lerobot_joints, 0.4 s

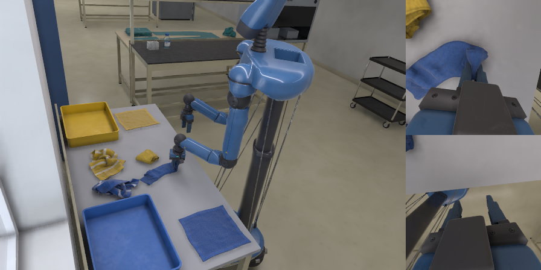R joints -2 -4 119 0 -115 -39, 395 -204 973, 0 0 -100, 66 -75 0, 59. L joints -23 -7 101 6 -84 -50, 394 62 857, 12 -15 -98, -95 -31 -7, 14. Torso joints 794. Base. Camera 77 1511 2045, 10 -84 -54, -98 -18 11
{"right_j1.pos": -2.2, "right_j2.pos": -3.9, "right_j3.pos": 119.3, "right_j4.pos": 0.0, "right_j5.pos": -115.4, "right_j6.pos": -39.1, "right_grip.pos": 63, "left_j1.pos": -22.5, "left_j2.pos": -7.1, "left_j3.pos": 100.5, "left_j4.pos": 5.6, "left_j5.pos": -83.8, "left_j6.pos": -50.2, "left_grip.pos": 15, "t1.pos": 794.3, "forward.pos": 0.0, "left.pos": 0.0, "turn_left.pos": 0.0}

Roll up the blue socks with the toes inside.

{"right_j1.pos": -2.2, "right_j2.pos": -3.9, "right_j3.pos": 119.3, "right_j4.pos": 0.0, "right_j5.pos": -115.4, "right_j6.pos": -39.1, "right_grip.pos": 63, "left_j1.pos": -16.5, "left_j2.pos": 0.0, "left_j3.pos": 93.6, "left_j4.pos": 15.0, "left_j5.pos": -95.9, "left_j6.pos": -50.5, "left_grip.pos": 12, "t1.pos": 794.3, "forward.pos": 0.0, "left.pos": 0.0, "turn_left.pos": 0.0}
